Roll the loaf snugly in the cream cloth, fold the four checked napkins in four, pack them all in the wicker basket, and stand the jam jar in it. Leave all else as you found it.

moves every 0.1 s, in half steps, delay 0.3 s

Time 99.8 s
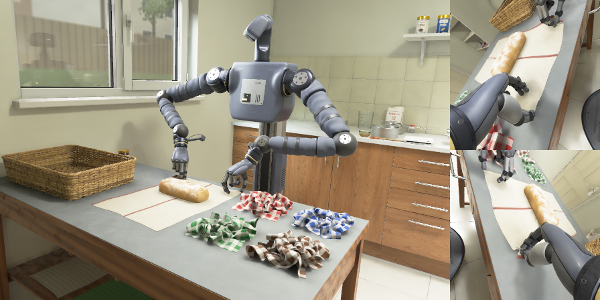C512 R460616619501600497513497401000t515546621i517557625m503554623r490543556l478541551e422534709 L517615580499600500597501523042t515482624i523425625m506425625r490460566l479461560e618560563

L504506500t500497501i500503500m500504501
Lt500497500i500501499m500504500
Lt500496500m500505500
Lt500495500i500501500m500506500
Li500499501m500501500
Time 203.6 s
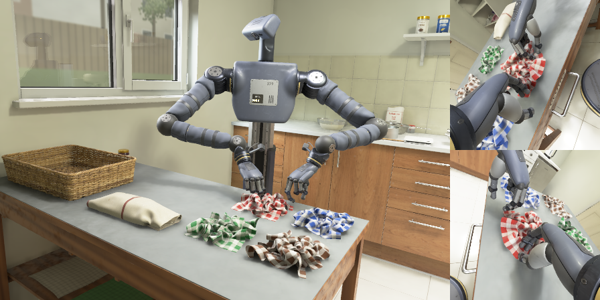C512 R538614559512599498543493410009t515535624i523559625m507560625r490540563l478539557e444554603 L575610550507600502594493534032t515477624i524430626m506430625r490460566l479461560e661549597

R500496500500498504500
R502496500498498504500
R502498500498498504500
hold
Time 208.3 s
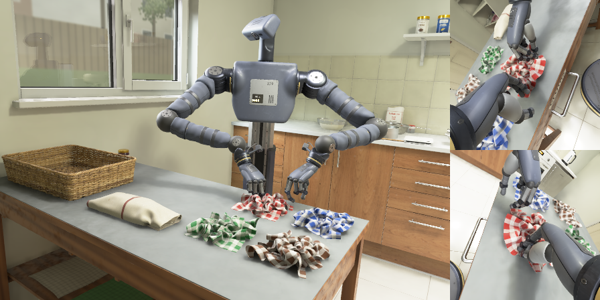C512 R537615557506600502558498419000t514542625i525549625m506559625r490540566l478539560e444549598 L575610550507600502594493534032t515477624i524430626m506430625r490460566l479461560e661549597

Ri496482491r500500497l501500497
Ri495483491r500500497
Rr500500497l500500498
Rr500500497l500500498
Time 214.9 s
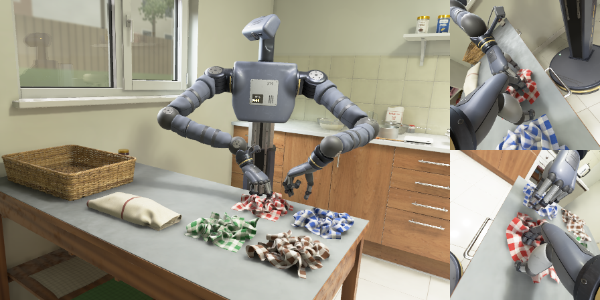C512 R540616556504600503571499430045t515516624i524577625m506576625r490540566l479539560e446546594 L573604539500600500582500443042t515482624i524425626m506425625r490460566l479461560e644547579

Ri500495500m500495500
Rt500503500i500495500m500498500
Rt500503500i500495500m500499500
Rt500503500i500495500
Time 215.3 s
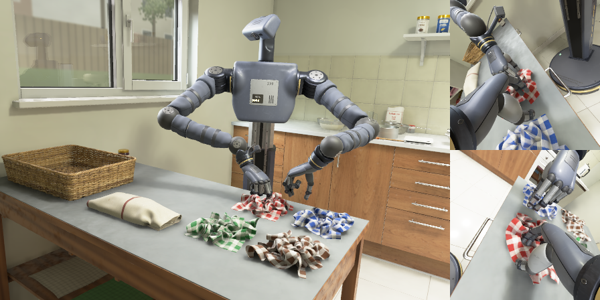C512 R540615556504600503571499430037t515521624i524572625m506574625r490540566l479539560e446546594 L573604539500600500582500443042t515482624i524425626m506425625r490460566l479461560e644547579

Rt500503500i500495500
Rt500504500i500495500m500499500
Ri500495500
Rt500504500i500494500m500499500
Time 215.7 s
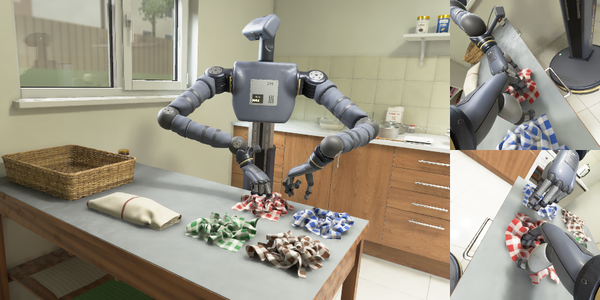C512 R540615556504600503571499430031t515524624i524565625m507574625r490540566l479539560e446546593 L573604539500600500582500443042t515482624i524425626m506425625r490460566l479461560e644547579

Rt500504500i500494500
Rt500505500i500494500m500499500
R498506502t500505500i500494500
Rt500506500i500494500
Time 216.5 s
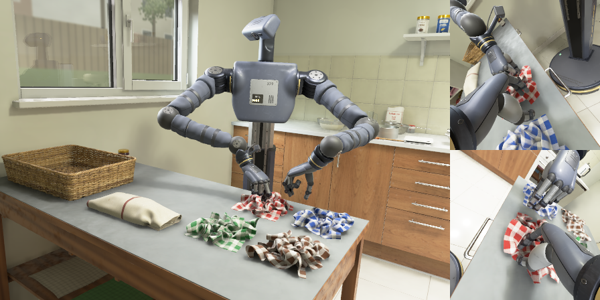C512 R540615557504600503571500430021t515528625i524553626m507574625r490540566l479539560e446546593 L573604539500600500582500443042t515482624i524425626m506425625r490460566l479461560e644547579

Rt505539481i495485492m499483494r500500497
Rt506537481r500500497l501501497
Rt507533483i494481490
Rt507533483m500494498r499500497l500500498
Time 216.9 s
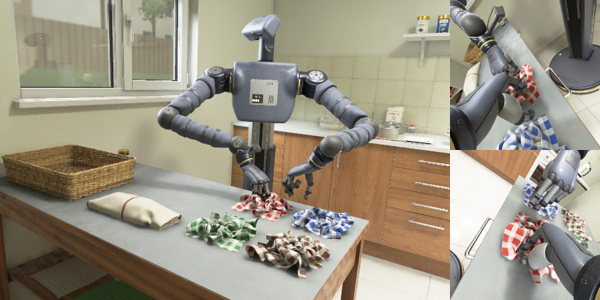C512 R540615557504600504571500430005t514534624i522545624m506563622r491540564l479539558e446546593 L573604539500600500582500443042t515482624i524425626m506425625r490460566l479461560e644547579

Rm500493498r499500497l500500498
Rt507534482m500492497l500500498
Rm500491496r500501497l500501498
R496498502l500501498
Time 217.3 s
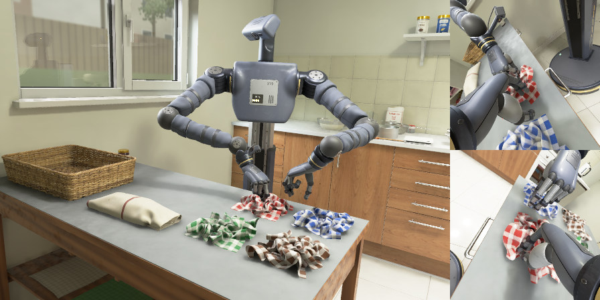C512 R540616557504600503571500430000t513540622i524548625m506558621r490540561l479540555e446546593 L573604539500600500582500443042t515482624i524425626m506425625r490460566l479461560e644547579

R492492504
R490486508r500501499l500501499
R486480512l500501499
R482480516500504500500r500501499
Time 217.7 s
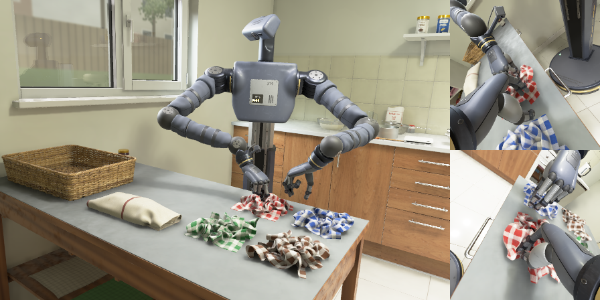C512 R540616557504600503571500430000t512541622i524548625m506558622r490541558l478541552e446546594 L573604539500600500582500443042t515482624i524425626m506425625r490460566l479461560e644547579

R480482520500510502500r500501499
R477486525498518504500
R475488527498522504500
R473490531498522504500
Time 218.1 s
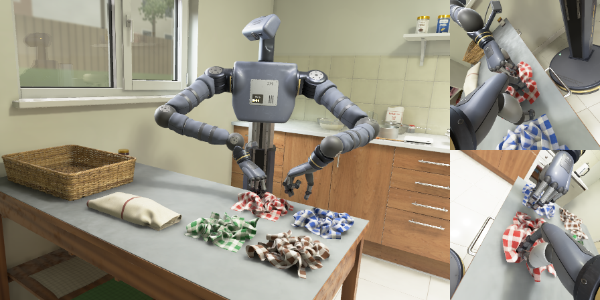C512 R537612559504600503570500429000t512542622i524548625m506558622r490542557l478542551e442544596 L573604539500600501582500443042t515482624i524425626m506425625r490460566l479461560e644547579

R475488529496522504500e484508522
R478490522498520502500
R486494516498514502500
R492496508
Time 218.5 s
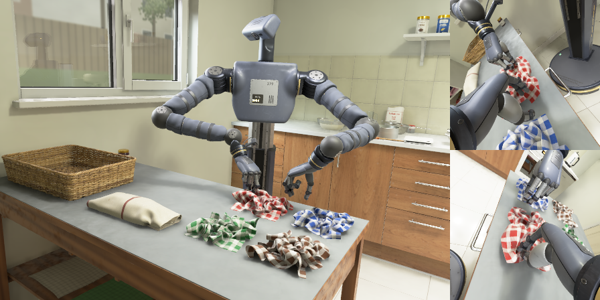C512 R532609565501600502559500419000t512542622i524548625m506558622r490542556l478542551e438547601 L573604539500600501582500443042t515482624i524425626m506425625r490460566l479461560e644547579

hold
hold
hold
hold
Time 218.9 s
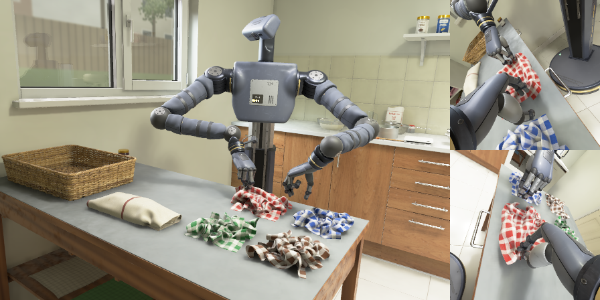C512 R528608569500600500550500414000t512542622i524548625m506559622r490542556l478542551e436548604 L573604539500600501582500443042t515482624i524425626m506425625r490460566l479461560e644547579

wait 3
L496502504500504500500t500501500i500499500m500499500
L490504508498508500500
L484508514498510500500m500499500
R500500500 L480512518500512500500
L478512518500516500500e484500490
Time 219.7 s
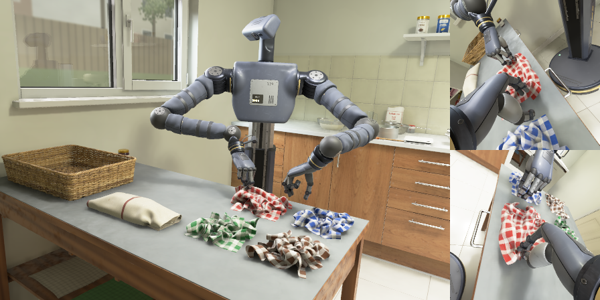C512 R528608568500600500551500414000t512542622i524548625m506559622r490542556l478542551e436548604 L573604540500600500581500442043t515482624i524425626m506425625r490460566l479461560e644547578

L478512518500516500500
L482514514500512500500
L486518512500508500500
L492522508
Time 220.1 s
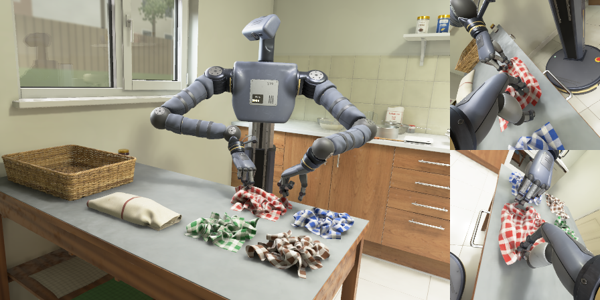C512 R528607568500600500551500414000t512542622i524548625m506559622r490542556l478542551e436548604 L568606543500600500575500434043t515482624i524424626m506424625r490460566l479461560e641548577

L498526504
L498528504
L498526504
L498520502
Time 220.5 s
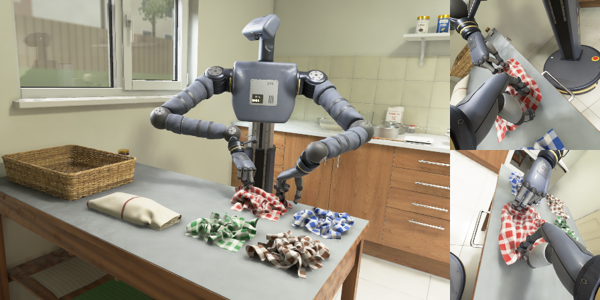C512 R528608568500600500551500414000t512542622i524548625m506559622r490542556l478542551e436548604 L566611546500600500572500430043t515482624i524424626m506424625r490460566l479461560e639550577

L498514500
L498508500i500499500
hold
hold
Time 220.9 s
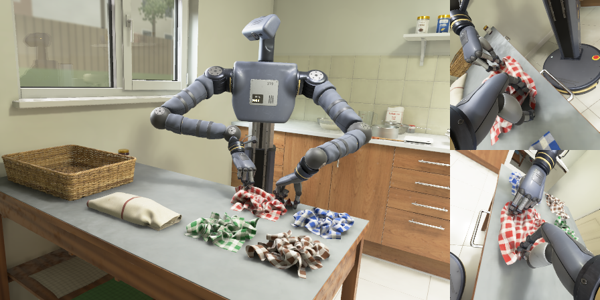C512 R528608568500600500551500414000t512542622i524548625m506559622r490542556l478542551e436548604 L565615546500600500572500430043t515482624i524425625m506424625r490460566l479461560e637552578

Lt500495500i500503500m500504500
Li500504500m500505500
L502506500498500498500t500495500i500505500m500505500
Lt500495500m500505500
Li499505500m500505500
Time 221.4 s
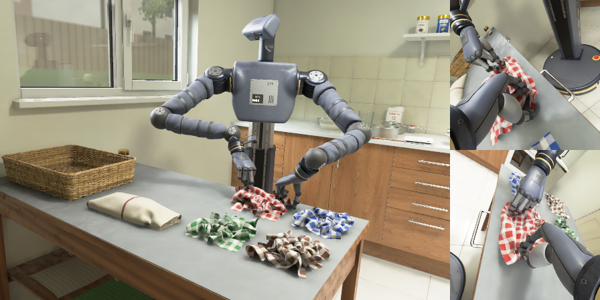C512 R528608569500600500551500414000t512542622i524548625m506559622r490542556l478542551e436548604 L565615546500600500571501430039t515480625i524426625m506426625r490460566l479461560e637552578

Lt500496500m500505500
Lt500495500i499500500m500505500
Lm500505500
Lt500495500m500505500
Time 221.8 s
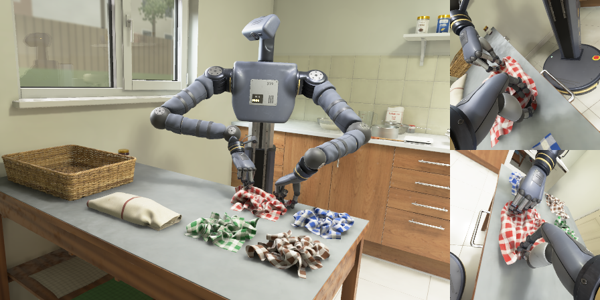C512 R528607569500600500551500414000t512542622i524548625m506559622r490542556l478542551e436548604 L565615547500600500571500430030t515475625i524428626m506432625r490460566l479461560e637552578

Lt500496500m500505500
Lt500496500m500505500
Lt500495500m500505500
Lm500506500
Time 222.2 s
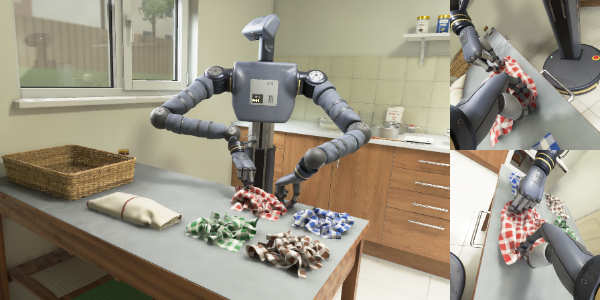C512 R528607569500600500551500414000t512542622i524548625m506559622r490542556l478542551e436548604 L565615547500600500571500430022t515469625i524427625m506439625r490460566l479461560e637552578

Lt499495500m500506500
Lt499495500m500504499
Lt500495500i500499500m500501499
Lt500495500i500499500
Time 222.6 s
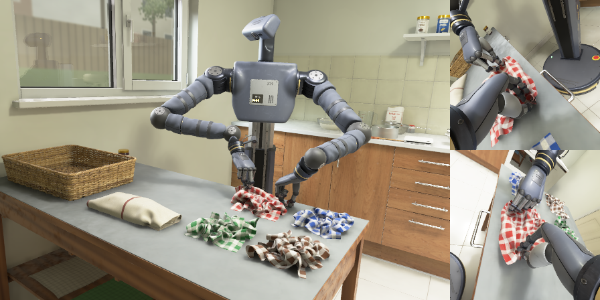C512 R528607569500600500551500414000t512542622i524548625m506559622r490542556l478542551e436548604 L565615547500600500571500430014t516464625i524427625m506443626r490460566l479461560e637552578

Lt500494499
Lt500494500
Li500500501
Lt500495499
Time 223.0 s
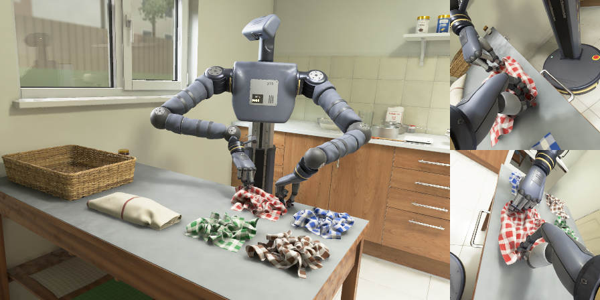C512 R528607569500600500551500414000t512542622i524548625m506559622r490542556l478542551e436548604 L565615546500600500571500430009t515459625i524426625m506444626r490460566l479461560e637552578

Lt501484494i499509499m499510496r500500499l500500499
Lt503470486i498517496m499517492r500500497l501500497
Lt505462478i498522494m498523488
Lr500500497l501499497
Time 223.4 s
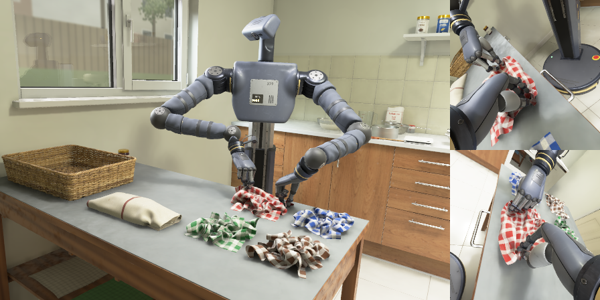C512 R528607569500600500551500414000t512542622i524548625m506559622r490542556l478542551e436548604 L565615546500600500571500430005t515455625i524426626m506443626r490460566l479461560e637552578

Lt502467480i498515495m496521489r500500497l501500497
Ll500500498
Li498517495r500500497l500500498
Lm499507496l500500498
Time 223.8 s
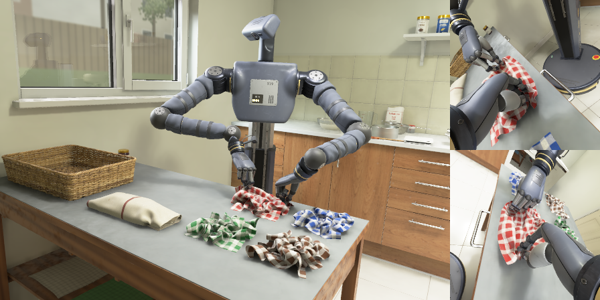C512 R528608569500600500551500414000t512542622i524548625m506559622r490542556l478542551e436548604 L565615546500600500571500430000t520445622i524434624m506453623r490460562l479460556e637552578

Lt500475484m500501500r500499497l500499498
Ll500499498
Li498519494
Lr500499499l500499499
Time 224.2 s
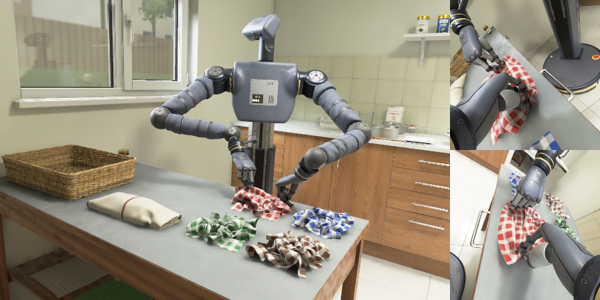C512 R528607569500600500551500414000t512542622i524548625m506559622r490542556l478542551e436547604 L565615546500600500571500430000t521440620i523432625m504466616r490460559l479460553e637552578

R500498500 L502498500l500499499
R500494500 L506490498r499498499
R500490500 L508480496
R500488502500502500500 L510472496500498500500t500478485
R500488502500504500500 L508468494500492500500
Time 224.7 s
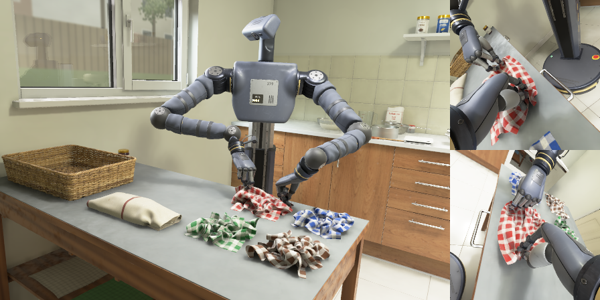C512 R528607569500600500551500414000t512542622i524548625m506559622r490542556l478542551e436547604 L566615546500600500571500430000t521439620i524431625m505465616r490459557l478459552e637552578

R498486500500506500500 L508470492500484500500
R494486498500508500500 L506474490500474500500
R492486498500510500500 L506476490500468500500
R492486498502512500500 L506478490500466500500
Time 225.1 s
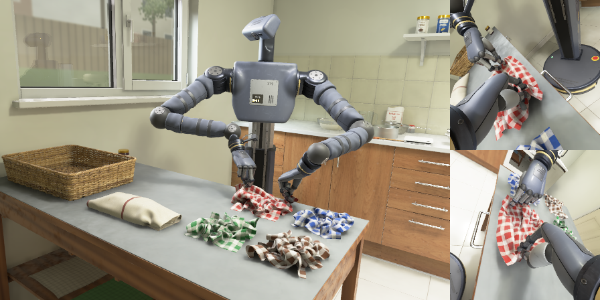C512 R528605569500600500549500413000t512542622i524548625m506559622r490542556l478542551e436547604 L567610545500600500573499432000t520437619i524430625m505465616r490458556l478458551e640550578

R492486500502512500500 L504478490500464502500
R492486498500512500500 L504478490500464502500
R492486498500510502500 L504478490500468500500
R494490500500508500500 L504482492500476500500e518486506
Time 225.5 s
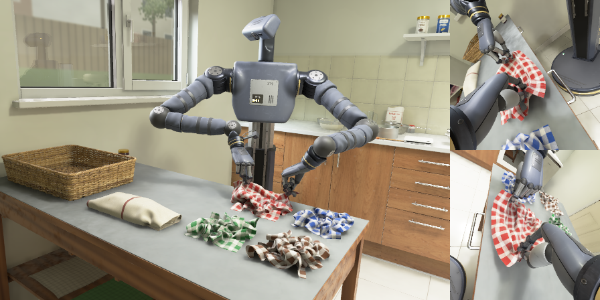C512 R527602568500600500544500410000t512542622i524548625m506559622r490542556l478542551e436547604 L568605543501600500584499446000t520437619i524430625m505465616r490458556l478458551e645548580

R498492500500506500500 L504488494500482500500
hold
hold
hold
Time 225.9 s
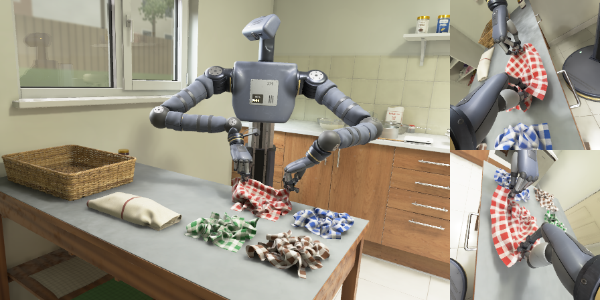C512 R525599568500600501536501407000t511542622i524548625m506559622r490542556l478542551e436547604 L569600541500600500596500471000t520437619i524430625m505465616r490458556l478458551e650546582

hold
hold
hold
hold
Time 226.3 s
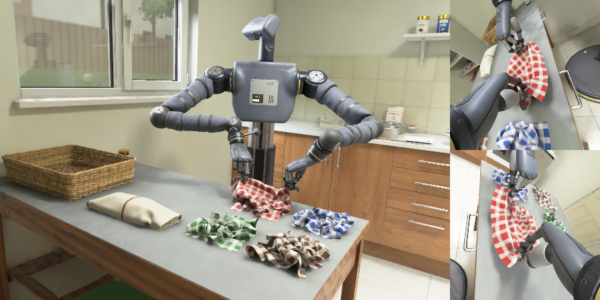C512 R525599568500600501535501406000t511543622i524548625m506559622r490542556l478542551e436547604 L570599540500600500597500474000t520437619i524430625m505465616r490458556l478458551e651546583

hold
R496486498 L498484496500498500500
R494468496500498500500 L498468492500496500500
R490450492498496500500m499489495 L498448488500494500500
R488438490500496500500t510528485e484460488 L498436486500492500500
R488430488500496500500i496490494m499486494e482456486 L498428482500492500500
R488430490500494500500e484454488 L498428484500490500500
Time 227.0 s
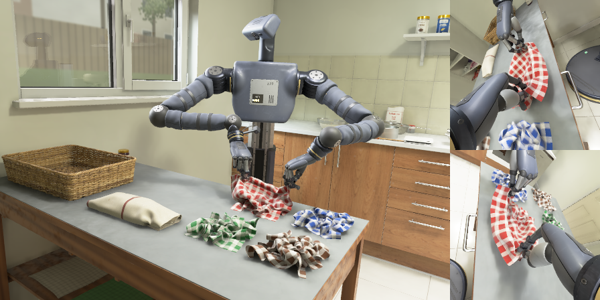C512 R524596567500600501535501406000t510546620i523546624m506561623r490542556l478542551e435545604 L569596539500600500597500475000t520437619i524430625m505465616r490458556l478458551e651545582

R486432486500490500500 L498432490502488500500
R482434482500486500500 L496434496500484500500
R480436478500482500500 L496436506500480500500
R477438474500480500500 L498438514500476500500
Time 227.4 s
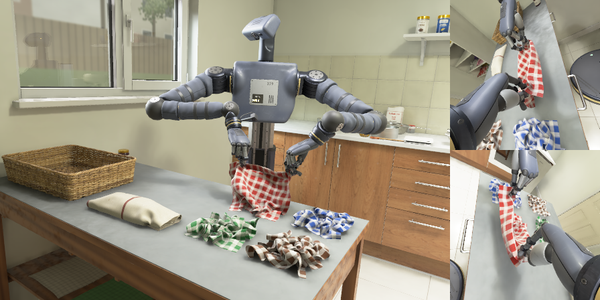C512 R522581565500600500539500408000t509549620i521538621m506563624r490542556l478542551e432536601 L569582536500600500598500482000t520437619i524430625m505465616r490458556l478458551e651540579

R477440472500478500500 L496440518500474500500
R477440472500476500500 L496440516500472500500
R477440472500476500500 L496440516500474500500
R477440472500476498500 L498440516500474500500
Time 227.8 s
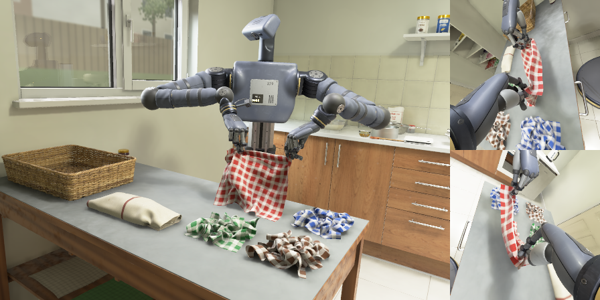C512 R517568561500600500550500413000t510550620i521538621m506563624r490542556l478542551e427526603 L568568537500600500600500496000t520437619i524430625m505465616r490458556l478458551e654535579

R477440472500476498500 L496440516502474500500
R477442474500478500500 L496442516502474500500e510466496
R482454478500482500500 L498452512500478500500e510472498
R488468486500486500500 L498466508500486500500
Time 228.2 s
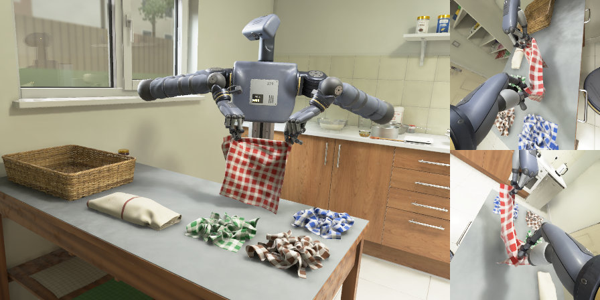C512 R513555555500600500565500424000t510550620i521538621m506563624r490542556l478542551e423518605 L568555541500600500599500516000t520437619i524430625m505465616r490458556l478458551e657530579

R494482492 L498484506500492500500
hold
hold
hold
